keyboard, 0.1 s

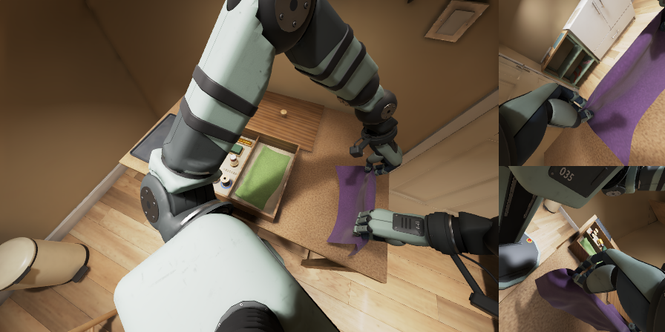R 262 408 56, 0 100 1, -90 -1 43, 0, tips 16 41 101, 18 53 104, 3 39 104, -11 44 103. L 341 413 227, 0 100 1, -90 0 43, 0, tips 16 -35 104, 19 -47 105, 4 -37 105, -9 -36 47. Base. Head 48 60. Camera 568, 0 86 50, 100 0 0

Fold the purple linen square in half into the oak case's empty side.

-
